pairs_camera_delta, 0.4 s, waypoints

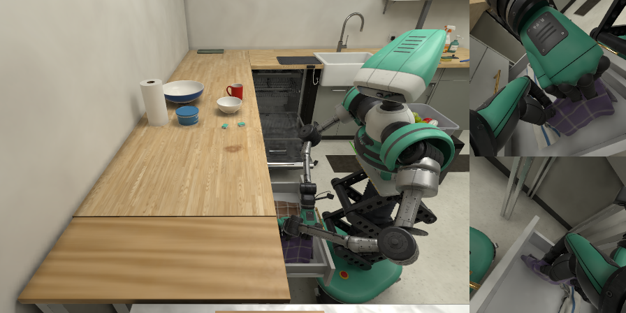R 337 363 1135, -2 82 57, -1 57 -82, 2, tips 14 32 125, 20 48 125, 4 49 125, -13 49 122, -27 49 109. L 238 362 1137, -2 82 57, -1 57 -82, 2, tips 15 -32 125, 17 -50 125, 5 -48 126, -13 -47 122, -28 -49 109. Base. Camera 1557, -1 -82 -57

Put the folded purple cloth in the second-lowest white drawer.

R: position x=+0 y=+8 z=+110 rotation rx=-0.2 ry=+1.2 rz=-1.7 grip=-2 thumb thumb_x=+4 thumb_y=+27 thumb_z=-10 index index_x=+0 index_y=-14 index_z=-6 middle middle_x=+1 middle_y=-7 middle_z=-3 ring ring_x=+0 ring_y=-2 ring_z=-1 little little_x=+0 little_y=+1 little_z=+0 | L: position x=-2 y=+8 z=+111 rotation rx=+0.0 ry=+0.7 rz=-1.6 grip=-1 thumb thumb_x=+2 thumb_y=-25 thumb_z=-9 index index_x=+3 index_y=+15 index_z=-7 middle middle_x=+0 middle_y=+8 middle_z=-4 ring ring_x=+0 ring_y=-1 ring_z=+0 little little_x=+0 little_y=-1 little_z=+0 | base forward=+0 left=+0 turn_left=+0.0
